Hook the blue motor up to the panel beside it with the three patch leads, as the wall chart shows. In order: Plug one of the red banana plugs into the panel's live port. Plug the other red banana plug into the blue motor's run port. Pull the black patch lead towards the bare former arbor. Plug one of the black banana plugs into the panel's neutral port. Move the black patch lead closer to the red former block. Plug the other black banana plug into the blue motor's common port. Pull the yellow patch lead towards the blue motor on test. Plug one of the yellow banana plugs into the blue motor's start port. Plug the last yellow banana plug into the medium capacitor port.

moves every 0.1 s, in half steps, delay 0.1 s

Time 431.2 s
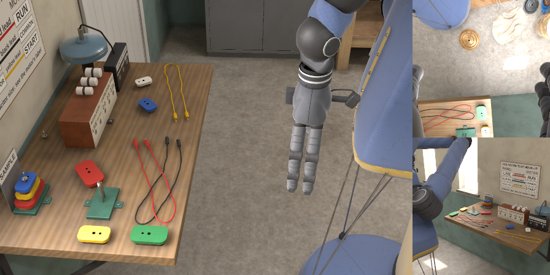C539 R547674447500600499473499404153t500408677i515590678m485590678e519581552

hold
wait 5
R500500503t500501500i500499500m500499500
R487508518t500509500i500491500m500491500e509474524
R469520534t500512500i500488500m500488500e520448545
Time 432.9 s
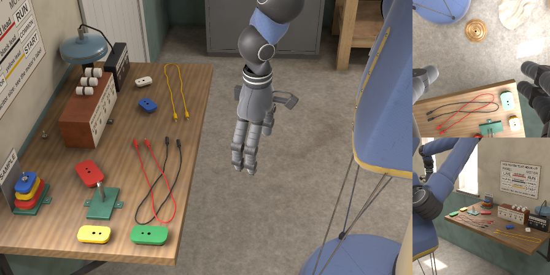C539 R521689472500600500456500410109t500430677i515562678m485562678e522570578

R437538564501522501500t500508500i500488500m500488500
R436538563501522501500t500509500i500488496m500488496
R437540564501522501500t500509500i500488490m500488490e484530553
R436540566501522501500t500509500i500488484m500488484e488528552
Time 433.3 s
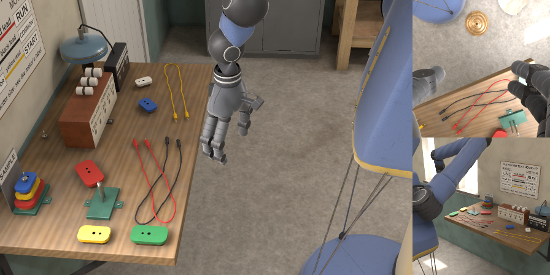C539 R506698486500600500440500420086t500440677i515548678m485548678e517577590

R436538563500522500500t500509500i500489486m500489486e488532552
R436538563500522500500t500511493i500490491m500490491e487534550
R436538563501522501500t500512489i500490497m500490497e489534546
R436540563501522501500t500512484i500490499m500490499e490534545
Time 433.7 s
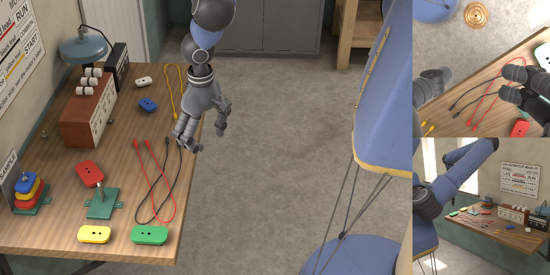C539 R491707501501600500428500431059t500451676i515533661m485533661e514584602

R436538563501522501500t500512487i500495499m500495499e491534544
R437538562500522503500t500510492i500495500m500495500e492536541
R436540563500522503500t500507497e493536539
R436540563501522501500t500505499i500497500m500497500
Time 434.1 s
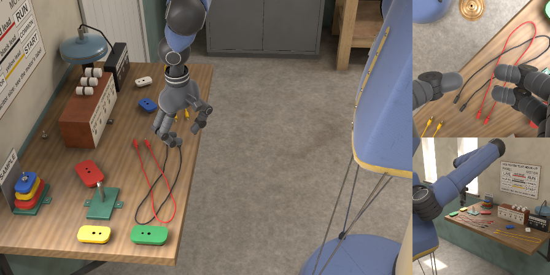C539 R477716515501600500417500444035t500467659i515524660m485524660e512591612

R436538563501522501500t500505500
R436538563501522501500t500503500
R436538563501522501500t500505499i500497499m500497499e489552535
R436538563501522501500t500503500i500499500m500499500e489552529
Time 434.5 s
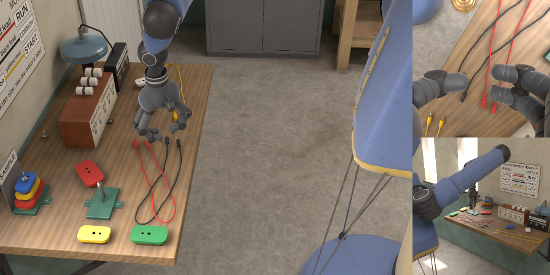C539 R462725530501600500409501459026t500473658i515521660m485521660e511600620

R437540562501516501500t500503499i500497499m500497499e493542525
R437540562500508503500t500507497i500494497m500494497e494536517
R436540560t500501500i500501500m500501500e494534514
R440540556e491534505
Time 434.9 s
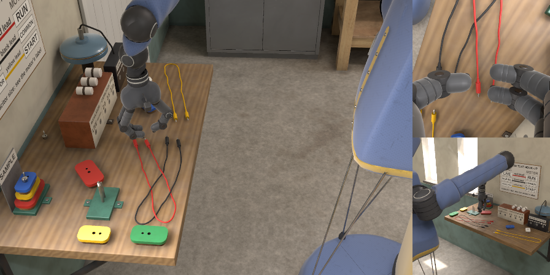C539 R447735544501600499404501471019t500478657i515518659m485518659e509609626

R455534542501500501500t500498502i500504502m500504502
R472524526
R490512510t500500501
R499502501
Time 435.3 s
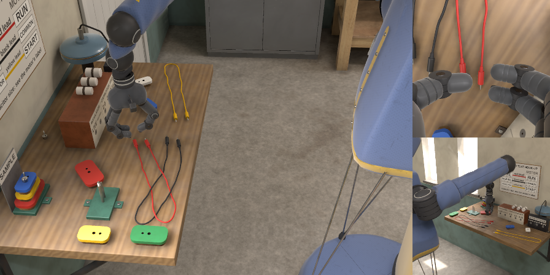C539 R436743554501600500404501471021t500478658i515520660m485520660e508614627

hold
hold
hold
hold
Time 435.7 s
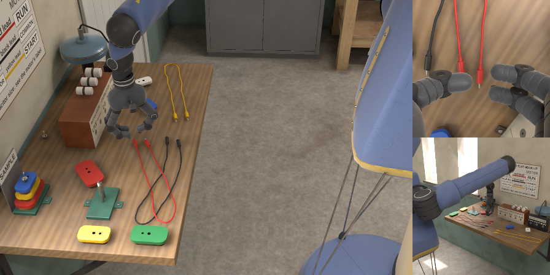C539 R436743555500600500404500471021t500478659i515521660m485521660e508615627

R502496496
R502494493
R503494494
hold
hold
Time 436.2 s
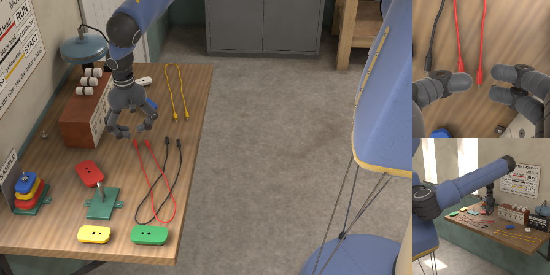C539 R436743554500600500404500471021t500478659i515521660m485521660e508615627

R503524486
R504552477
R504562477500498500500e484544480
R503558486e488538484
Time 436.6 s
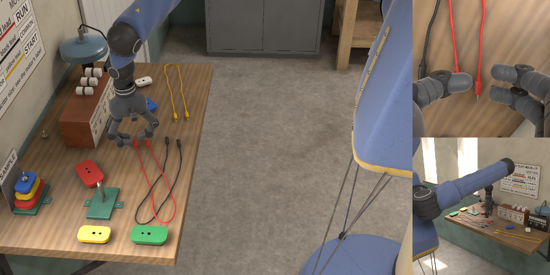C539 R436749552500600500404500471021t500478659i515521660m485521660e506619625

R503544492
R504534496
R500520497
R496514496
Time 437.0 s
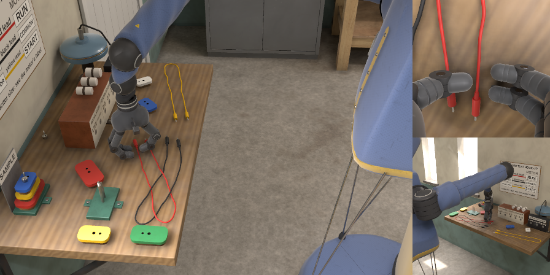C539 R437760550501600500405500470021t500478659i515521660m485521660e504625623

R485506492
R476504489
R473504489i500501501m500502501
R476504492i500502501
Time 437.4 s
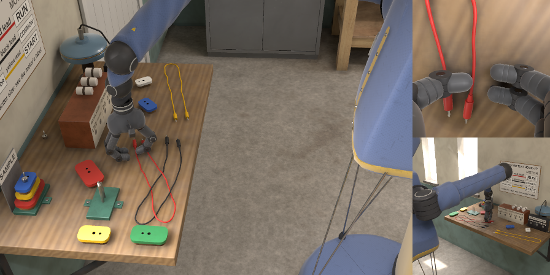C539 R433761549500600500405500470020t500478658i515520659m485519659e503627620

R492504500
R507504510m500503502
R502504528t500499501m500503502e504500516
R496504542i500502502
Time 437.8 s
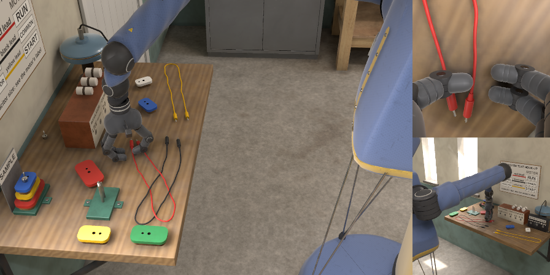C539 R431761550500600499405500470020t500478658i515521659m485521659e503628619

R492508541
R493510534
R498512521m500502503
Rm500503503
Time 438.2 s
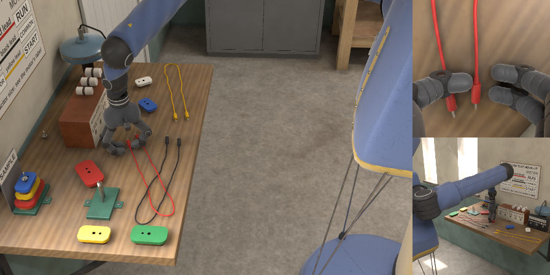C539 R429761557500600499405500470021t500478658i515521660m485521659e504627623

hold
hold
R501502501i500502502
R503492500
R504492502t500499501m500503503
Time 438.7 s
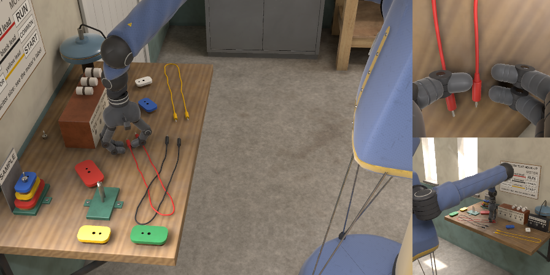C539 R429761557500600500405500470022t500477659i515521660m485521660e504627623

R505496506
R506502503i500499499m500500501
R504508502t500500499m500499500
Rm500499499
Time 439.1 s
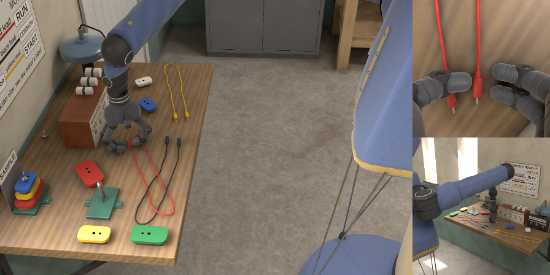C539 R429760559500600500405500470024t500477659i515522661m485523662e504627624

R503508500t500501499
Rm500499500
hold
hold
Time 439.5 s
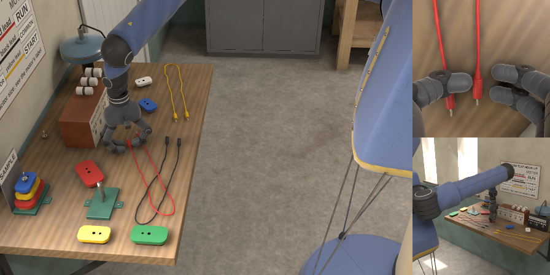C539 R429761558500600500405500470022t500478658i515521660m485522660e504627624

Rt500502501i500497500m500498501
Rt500504500i500495500m500495500
R504504499
Rt500504500i500495500m500495500
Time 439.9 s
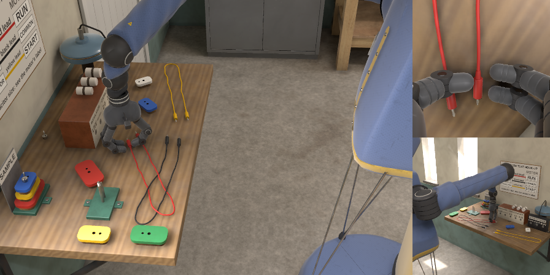C539 R429761559500600500405500470017t500480658i515518660m485519660e504627624

Ri500495500m500496500
Rt500503501m500496501
Rt500503501i500496501m500496501
Rt500504501i500496501m500496501
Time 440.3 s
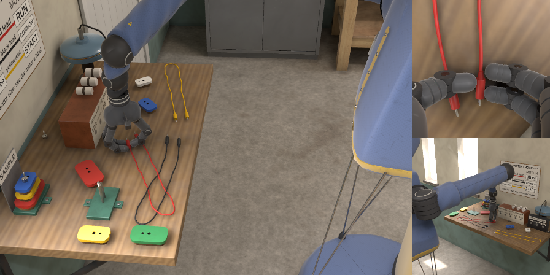C539 R429761559500600500405500470009t500483659i515513660m485515660e504627624

Rt500498500i500495500m500501500
Rt500501499i500499499m500499499
Rt500508495i500494496m500493497
Rt500515492i500490494m500488495
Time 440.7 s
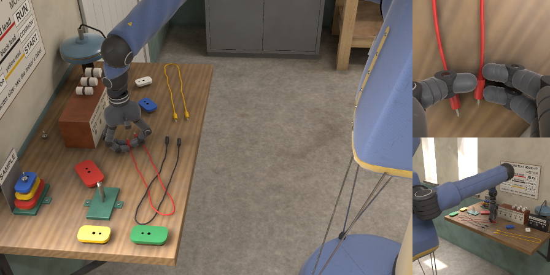C539 R429761558500600500405500470006t500483658i515511660m485513659e504627624

Rt500517490i500487493m500486493
hold
hold
R501496499
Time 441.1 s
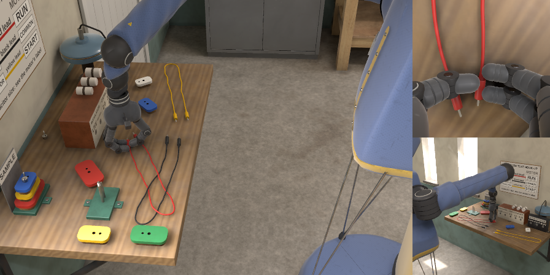C539 R429761558500600500405500470002t500487657i515510659m485512659e504627624

R501486499
R501474499t500513492i500488494m500488494e502484496
R501464499t500511494i500490495m500490495
R503454497t500509495i500492496m500491496
